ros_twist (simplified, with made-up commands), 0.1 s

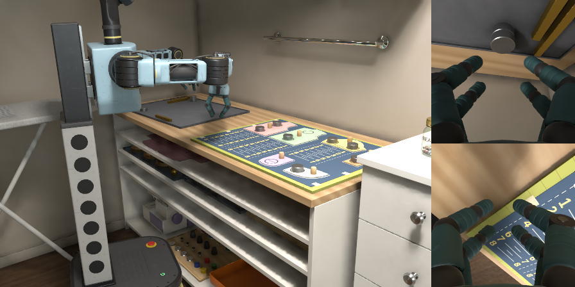R 448 35 87, -11 5 -99, 90 -42 -12, 22, tips 19 -19 131, 19 19 131, -19 19 131, -19 -19 131. L 525 682 95, 45 26 -85, -50 87 0, 47, tips 19 32 131, 19 -31 131, -19 -31 131, -19 31 131. Base. Camera -105 -1582 506, 30 90 -31, 94 -33 -4

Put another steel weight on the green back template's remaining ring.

right_twist: {linear: {x: 0.000, y: 0.000, z: 0.000}, angular: {x: 0.00, y: 0.00, z: 0.00}}
right_gripper: {position: 0.022}
right_thumb: {thumb_x: 0.000, thumb_y: 0.000, thumb_z: 0.000}
right_index: {index_x: 0.000, index_y: 0.000, index_z: 0.000}
right_middle: {middle_x: 0.000, middle_y: 0.000, middle_z: 0.000}
right_ring: {ring_x: 0.000, ring_y: 0.000, ring_z: 0.000}
left_twist: {linear: {x: 0.035, y: 0.016, z: -0.095}, angular: {x: 0.00, y: 0.00, z: 0.00}}
left_gripper: {position: 0.047}
left_thumb: {thumb_x: 0.000, thumb_y: 0.000, thumb_z: 0.000}
left_index: {index_x: 0.000, index_y: 0.000, index_z: 0.000}
left_middle: {middle_x: 0.000, middle_y: 0.000, middle_z: 0.000}
left_ring: {ring_x: 0.000, ring_y: 0.000, ring_z: 0.000}
cmd_vel: {linear: {x: 0.000, y: 0.000}, angular: {z: 0.00}}
